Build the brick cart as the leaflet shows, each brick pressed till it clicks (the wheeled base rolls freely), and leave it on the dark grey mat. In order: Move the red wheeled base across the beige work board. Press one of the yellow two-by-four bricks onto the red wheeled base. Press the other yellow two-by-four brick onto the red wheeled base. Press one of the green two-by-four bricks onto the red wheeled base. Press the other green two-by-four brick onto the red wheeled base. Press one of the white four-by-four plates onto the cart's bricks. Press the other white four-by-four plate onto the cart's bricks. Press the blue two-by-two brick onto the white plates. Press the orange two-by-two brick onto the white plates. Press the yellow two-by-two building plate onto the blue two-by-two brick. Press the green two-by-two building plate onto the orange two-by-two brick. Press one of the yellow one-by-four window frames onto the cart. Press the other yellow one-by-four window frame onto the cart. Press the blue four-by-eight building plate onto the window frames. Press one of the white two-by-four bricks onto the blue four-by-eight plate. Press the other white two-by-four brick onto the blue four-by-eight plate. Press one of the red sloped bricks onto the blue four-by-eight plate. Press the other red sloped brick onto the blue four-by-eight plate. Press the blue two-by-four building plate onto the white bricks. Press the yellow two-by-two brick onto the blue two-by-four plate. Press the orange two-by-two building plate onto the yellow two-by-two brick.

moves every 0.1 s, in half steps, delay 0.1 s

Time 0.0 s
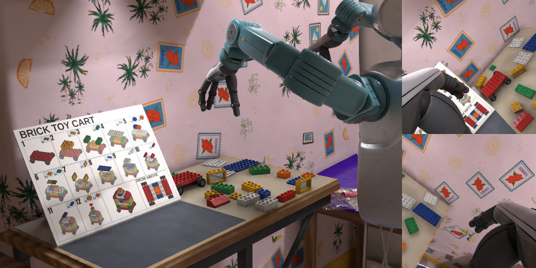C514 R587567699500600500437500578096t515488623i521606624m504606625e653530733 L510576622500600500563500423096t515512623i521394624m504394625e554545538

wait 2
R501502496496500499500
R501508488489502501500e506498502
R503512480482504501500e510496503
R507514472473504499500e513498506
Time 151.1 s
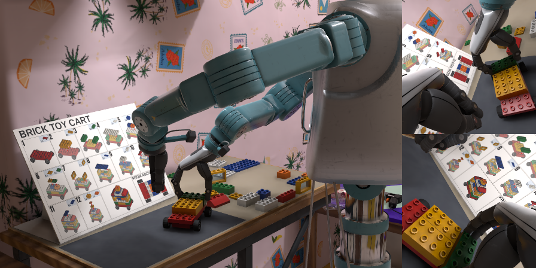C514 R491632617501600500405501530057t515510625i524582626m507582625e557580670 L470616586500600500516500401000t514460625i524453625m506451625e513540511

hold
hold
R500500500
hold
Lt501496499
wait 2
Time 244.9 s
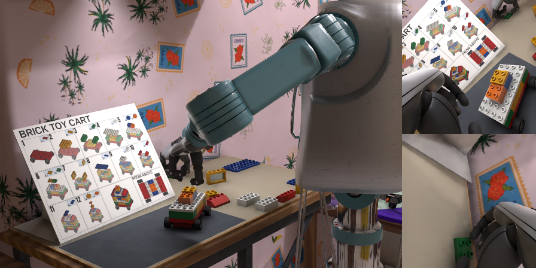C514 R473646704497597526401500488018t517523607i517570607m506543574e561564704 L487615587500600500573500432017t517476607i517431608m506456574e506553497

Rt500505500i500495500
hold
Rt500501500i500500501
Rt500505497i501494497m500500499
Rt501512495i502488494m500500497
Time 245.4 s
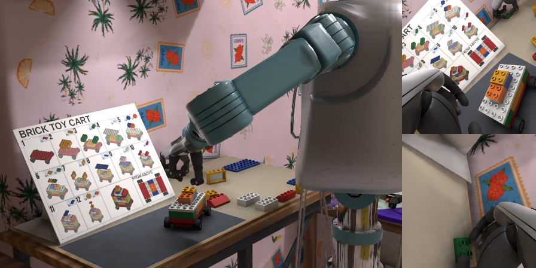C514 R473646704497597526401500488015t517526607i517568608m506543574e561564704 L487615587500600500573500432017t517476607i517431608m506456574e506553497

Rt502517492i504483491
Rm500500497
Rt502519492i503482491m500500497
Rm500500497
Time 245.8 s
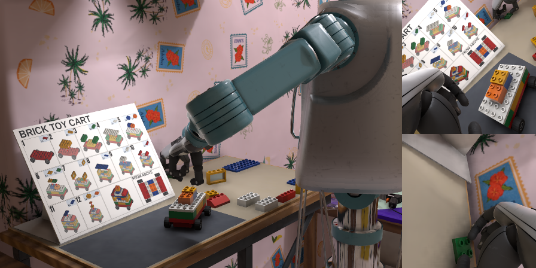C514 R473646704497597526401500488015t517525607i520567608m506544571e561564704 L487615587500600500573500432017t517476607i517431608m506456574e506553497

Rm500500497
Rm500500497
hold
Rm500500497
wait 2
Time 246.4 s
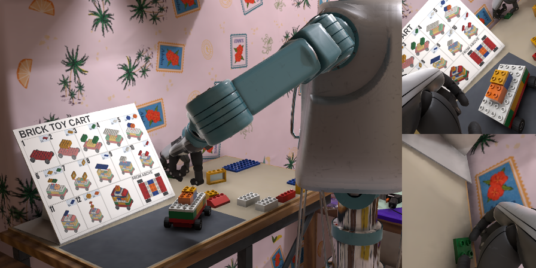C514 R473646704497597526401500488015t517526607i517567608m506544565e561564704 L487615587500600500573500432017t517476607i517431608m506456574e506553497

R501470496500498500500m500501498 L490478477
R500436490500494500500 L479456453
R501404486500492500500 L474440436
R503390480498490499500e512438543 L472438432
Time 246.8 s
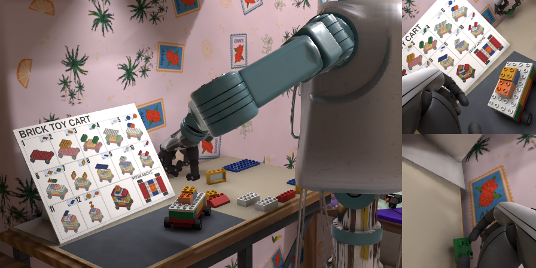C514 R473637702496597526401500485015t517525607i517567608m506545563e562561708 L484609580500600500573500432017t517476607i517431608m506456574e508549493

R505386468498490499500e510438536 L474444439
R507396449498490499500e504446524 L479454453
R510426419498488499500 L488474473
R513458393500486497500 L495490491
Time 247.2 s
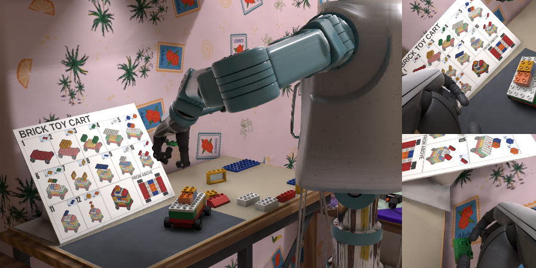C514 R474615694494597525402500478015t517525607i517567608m506545563e565549715 L480598569500600500573500432017t517476607i517431608m506456574e517537483

R514484379500486497500 L498500499499500502500
R514494376498488499500
R517500376498490499500e461512462
R517500376498490499500e458510457 L500500500
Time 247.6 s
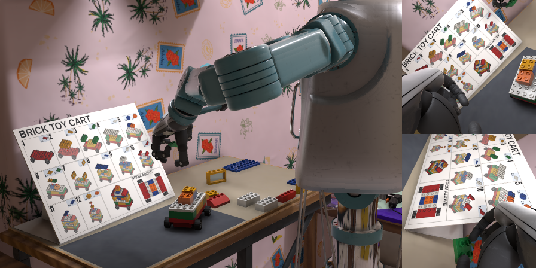C514 R477611668493597523405500469015t517525607i517567608m506545563e560549711 L479598568500600500573500432017t517476607i517431608m506456574e518536482

R517500376498490499500e456512450
R517500376498490499500e456516443
R517500376500490500500e457516435
R515500374500488500500e457514428
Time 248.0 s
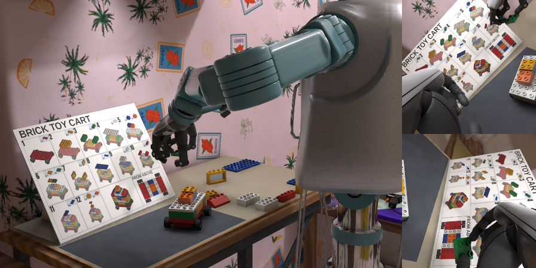C514 R480611642492597522407501462015t517525607i517567608m506545563e551552701 L479598568500600500573500432017t517476607i517431608m506456574e517536482

R515502377498486499500e460512425
R516504380498486499500e465512424
R514516392498488499500
R512530407499492502500
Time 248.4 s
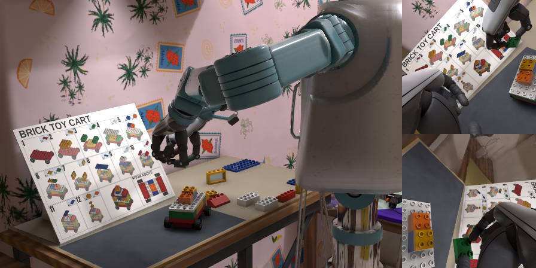C514 R483612616491597521411501454015t517525607i517567608m506545563e542554685 L479598568500600500573500432017t517476607i517431608m506456574e517536482

R509542433499494502500
R506546457e509544459
R503530480e513538477
R503512492500498500500
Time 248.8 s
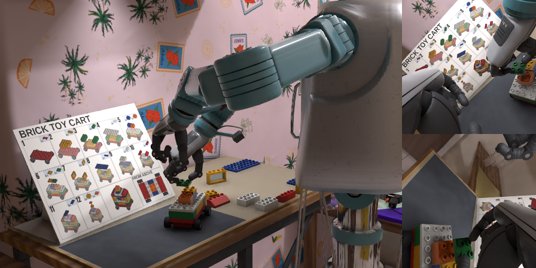C514 R485620603490597520413501451015t517525607i517567608m506545563e541561673 L479598568500600500573500432017t517476607i517431608m506456574e518536482

R500502500
hold
Rt503519491i503483492
R500502500
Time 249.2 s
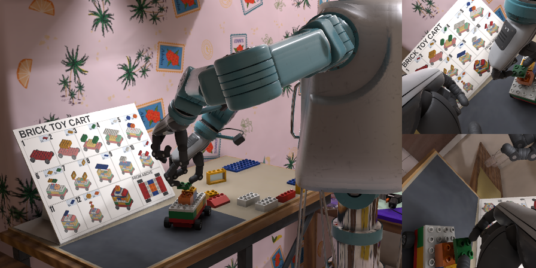C514 R485621603490597520413501450015t517525607i517567608m506545563e542563671 L479598568500600500573500432017t517476607i517431608m506456574e518536482

R503506500500502500500e507512498
R504510498500504500500e509522495
R504510498500504500500e511522493
R503510500e509518495
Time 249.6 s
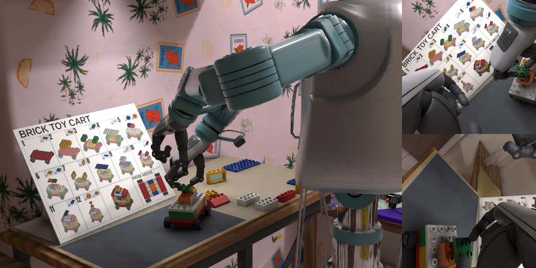C514 R486622603490597521413501452015t518525607i517567608m506545563e543566671 L479598568500600500573500432017t517476607i517431608m506456574e518536482

R500512500e508512496
R500514500e504506498
R500508500
R500504503
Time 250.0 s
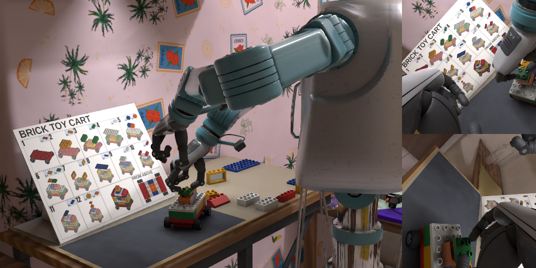C514 R486625603490597521412501452015t518526607i517567608m506545563e544568670 L479598568500600500573500432017t517476607i517431608m506456574e518536482

hold
R500502503
R498504503
R499508502
